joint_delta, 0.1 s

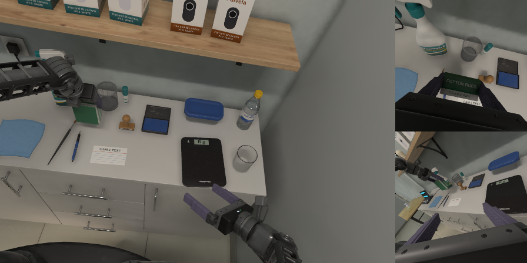R joints -6 -21 -68 139 38 62 70, 326 -306 996, 64 65 -40, 52 -75 -40, 110. L joints -10 27 6 98 138 -43 40, 620 113 979, 42 0 -91, 0 -100 0, 79. Torso joints 536. Camera -1 -181 1750, 59 -11 -80, 5 -99 16

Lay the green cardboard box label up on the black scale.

L489497515519492526500499
